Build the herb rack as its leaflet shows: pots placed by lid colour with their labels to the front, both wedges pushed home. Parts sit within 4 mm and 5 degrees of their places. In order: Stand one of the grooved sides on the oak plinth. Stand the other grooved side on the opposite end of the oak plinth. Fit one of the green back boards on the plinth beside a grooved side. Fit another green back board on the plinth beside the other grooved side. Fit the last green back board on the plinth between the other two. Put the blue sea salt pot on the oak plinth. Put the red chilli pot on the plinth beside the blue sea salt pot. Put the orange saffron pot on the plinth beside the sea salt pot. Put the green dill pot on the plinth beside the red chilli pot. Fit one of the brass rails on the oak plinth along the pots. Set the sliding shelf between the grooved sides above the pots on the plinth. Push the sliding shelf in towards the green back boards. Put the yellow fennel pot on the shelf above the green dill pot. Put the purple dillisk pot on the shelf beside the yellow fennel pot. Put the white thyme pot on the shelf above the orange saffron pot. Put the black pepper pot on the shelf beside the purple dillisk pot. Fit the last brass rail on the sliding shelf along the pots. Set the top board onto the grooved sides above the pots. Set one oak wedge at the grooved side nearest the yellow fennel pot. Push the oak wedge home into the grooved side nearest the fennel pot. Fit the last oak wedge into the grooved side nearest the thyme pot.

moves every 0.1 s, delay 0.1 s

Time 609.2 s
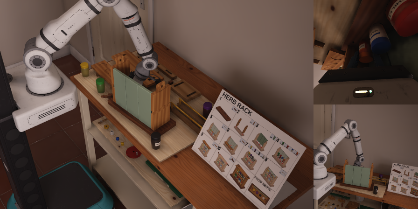C541 R465811626454589506488500401041e452676615

hold
R500500500
hold
hold
R500491500
R500481500500499499500
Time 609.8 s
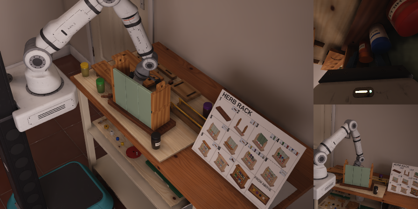C541 R465810626454589506488500401047e452675615

R502472500500495498500
R507470501499490498500
R514471503499480496500
R520474505498470493500
R523478507497465492500
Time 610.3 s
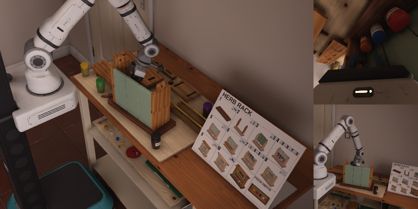C541 R470796627461592492516498401047e442666619

R525480508495463492500
R523483509494463493500
R520485511494463493500
R515488513494463494500
R511490515494463495500
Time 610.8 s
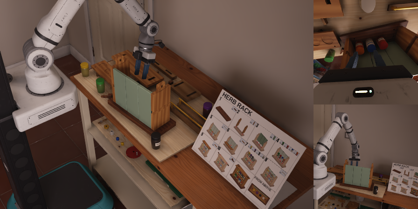C541 R481787632489593465573484434047e434662628

R509492517494463495500
R506494519494463496500
R503495520493463496500
R500497522493463497508
R496498523494462498500
